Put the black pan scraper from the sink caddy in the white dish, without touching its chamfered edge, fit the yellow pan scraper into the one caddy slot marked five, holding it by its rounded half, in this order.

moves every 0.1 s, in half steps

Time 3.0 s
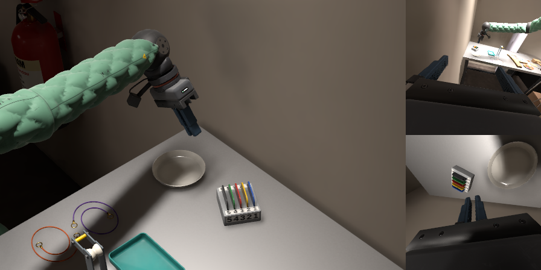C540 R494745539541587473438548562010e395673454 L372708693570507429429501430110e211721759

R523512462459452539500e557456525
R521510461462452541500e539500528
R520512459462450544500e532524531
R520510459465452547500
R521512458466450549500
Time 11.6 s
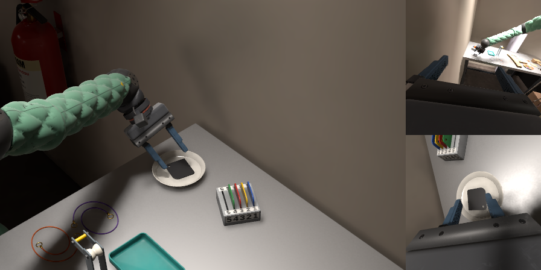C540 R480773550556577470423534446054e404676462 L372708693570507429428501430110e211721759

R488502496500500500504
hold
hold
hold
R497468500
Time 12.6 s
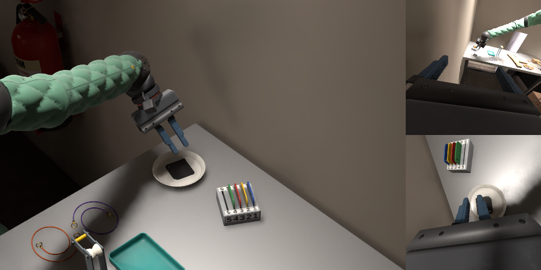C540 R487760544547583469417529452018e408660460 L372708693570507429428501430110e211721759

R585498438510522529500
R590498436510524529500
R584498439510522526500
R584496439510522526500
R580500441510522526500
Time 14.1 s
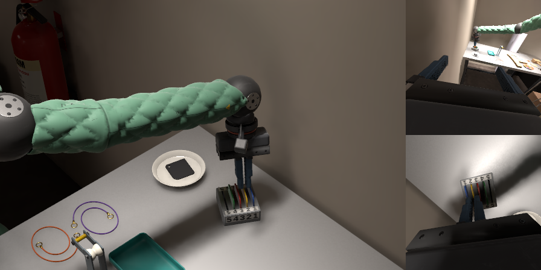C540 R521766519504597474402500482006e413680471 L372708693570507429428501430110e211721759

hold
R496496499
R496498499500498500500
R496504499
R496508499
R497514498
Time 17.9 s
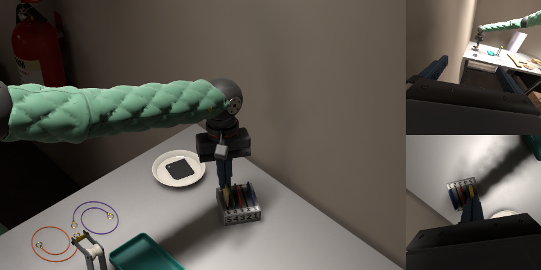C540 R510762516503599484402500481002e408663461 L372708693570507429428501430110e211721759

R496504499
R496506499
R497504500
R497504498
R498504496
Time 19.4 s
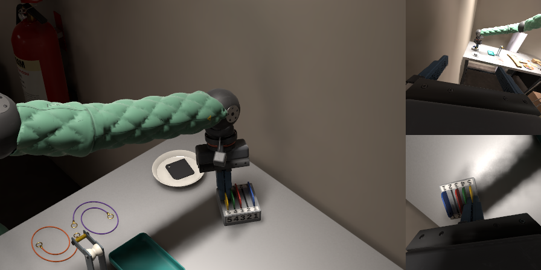C540 R510772517505597475402500481002e408674465 L372708693570507429428501430110e211721759

R497496500
hold
R497496500500500500510
R497496500500500500506
hold
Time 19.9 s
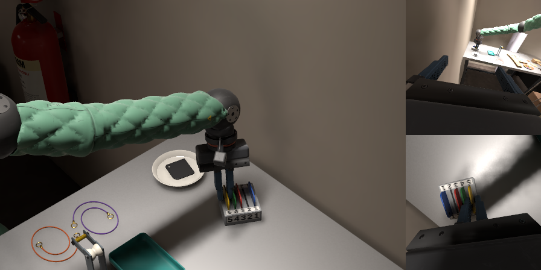C540 R510772517505597475402500481006e408674465 L372708693570507429428501430110e211721759

hold
R496494499
R496480502
R495462503
R496446505
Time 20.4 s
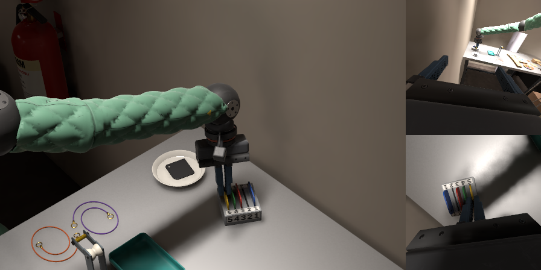C540 R509768517505597475402500481006e409672464 L372708693570507429428501430110e211721759

R495438506500502500540
R494422511500502500540
R494410513500500500540
R493402518500500500540
R493410518500500500537
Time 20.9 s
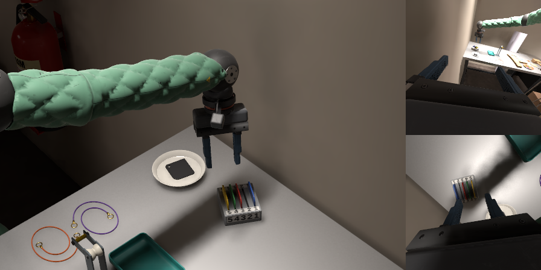C540 R509748521505597475402500482062e410658461 L372708693570507429428501430110e211721759

R494428513
R494450511
R495472503
hold
hold
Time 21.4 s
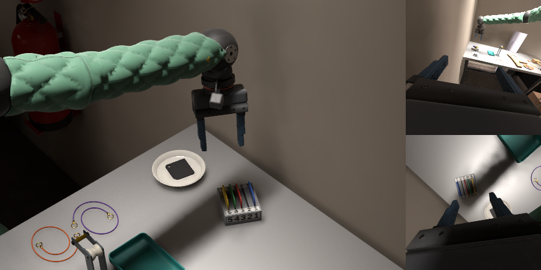C540 R509739523505597475402500482070e411651460 L372708693570507429428501430110e211721759

hold
hold
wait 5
R497496500
hold
hold
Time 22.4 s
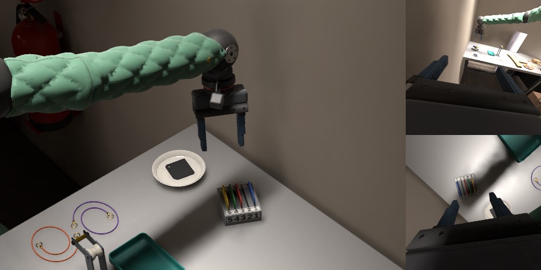C540 R509739523505597475402500482070e411651460 L372708693570507429428501430110e211721759

hold
hold
hold
hold
hold
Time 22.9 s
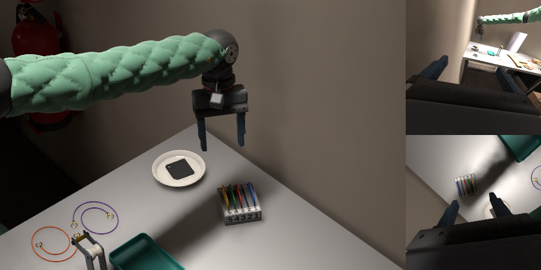C540 R509739523505597475402500482070e411651460 L372708693570507429428501430110e211721759

done
